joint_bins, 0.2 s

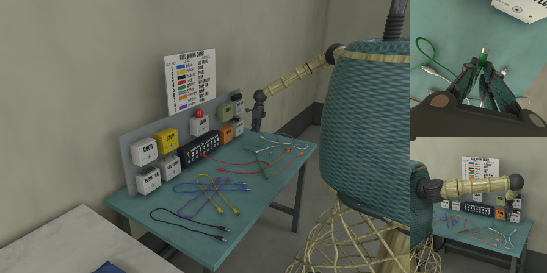R joints 106 62 42 91 -83 -52 20, 740 -530 102, 9 2 -100, 9 -100 -2, 14. Torso joints 755. Base. Camera -26 971 775, 58 -71 -40, -79 -61 -3

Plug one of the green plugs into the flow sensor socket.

116 116 130 103 143 133 121 0 128 128 128 128
